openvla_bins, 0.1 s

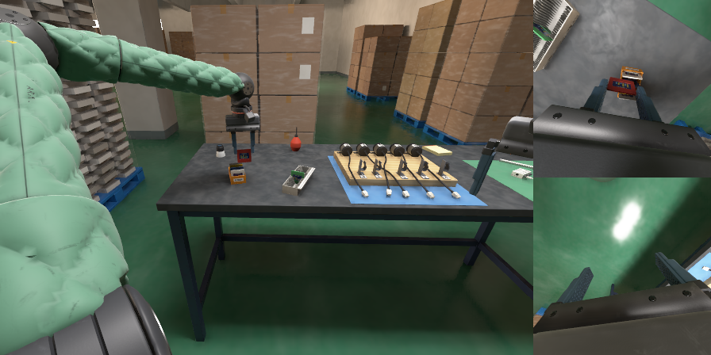R 403 37 385, 0 89 45, -68 -33 65, 110. L -80 -98 869, 1 89 45, -99 8 -13, 49. Camera 438, 0 -89 -45

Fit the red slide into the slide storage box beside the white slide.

128 128 128 128 128 128 255 122 131 131 128 125 127 103
